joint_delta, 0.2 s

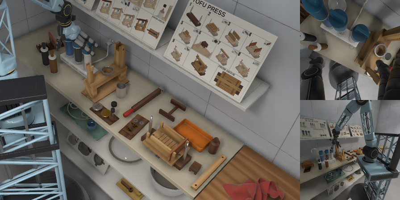R joints -13 13 -53 126 11 34 76, 482 -322 247, 12 -18 -98, -54 -84 9, 152, tips 0 -93 176, 30 125 157, 0 91 178, -30 125 157. Torso joints 480. Camera -1097 -153 1422, 66 -27 -70, -30 -95 9

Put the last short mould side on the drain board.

R447535498466511509607500t500500500i500499501m500500500r500500500
